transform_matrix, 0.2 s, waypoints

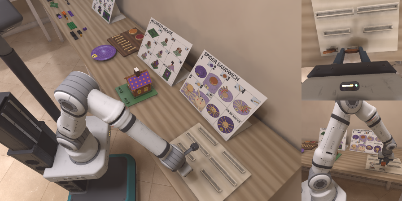R 553 -141 75, 30 18 -94, 52 -85 0, 45. Base. Camera 433 -427 912, -1 62 -78, 100 -5 -5
matrix: 0.802 0.519 0.296 0.553 0.487 -0.855 0.179 -0.141 0.346 0.001 -0.938 0.075; gripper: 0.045
base: 0.000 0.000 0.000

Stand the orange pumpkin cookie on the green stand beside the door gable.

matrix: 0.801 0.519 0.298 0.544 0.492 -0.855 0.167 -0.127 0.341 0.013 -0.940 0.096; gripper: 0.036
